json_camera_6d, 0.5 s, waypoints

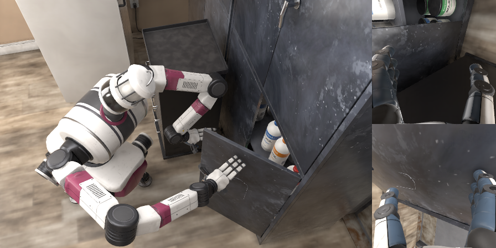R 182 205 1409, 57 -23 79, 47 -70 -54, 126, tips 0 -75 145, 23 74 146, 0 74 147, -23 74 147. L 105 86 1800, 72 15 67, -64 50 58, 126, tips 0 76 145, 23 -74 146, 0 -74 147, -23 -74 147. Camera 2081, 0 -55 -84
{"right": {"position": [0.182, 0.205, 1.409], "rotation": [-0.672, -0.680, 0.293, 0.470, -0.698, -0.540], "gripper": 0.126, "thumb": [0.000, -0.075, 0.145], "index": [0.023, 0.074, 0.146], "middle": [0.000, 0.074, 0.147], "ring": [-0.023, 0.074, 0.147]}, "left": {"position": [0.105, 0.086, 1.800], "rotation": [0.252, 0.854, -0.456, -0.641, 0.500, 0.582], "gripper": 0.126, "thumb": [0.000, 0.076, 0.145], "index": [0.023, -0.074, 0.146], "middle": [0.000, -0.074, 0.147], "ring": [-0.023, -0.074, 0.147]}}

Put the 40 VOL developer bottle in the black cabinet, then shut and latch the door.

{"right": {"position": [0.250, 0.148, 1.450], "rotation": [-0.693, -0.602, 0.397, 0.351, -0.763, -0.543], "gripper": 0.126, "thumb": [0.000, -0.075, 0.145], "index": [0.023, 0.074, 0.147], "middle": [0.000, 0.074, 0.147], "ring": [-0.023, 0.074, 0.147]}, "left": {"position": [0.105, 0.086, 1.800], "rotation": [0.255, 0.853, -0.455, -0.643, 0.501, 0.580], "gripper": 0.126, "thumb": [0.000, 0.075, 0.145], "index": [0.023, -0.074, 0.146], "middle": [0.000, -0.074, 0.147], "ring": [-0.023, -0.074, 0.147]}}
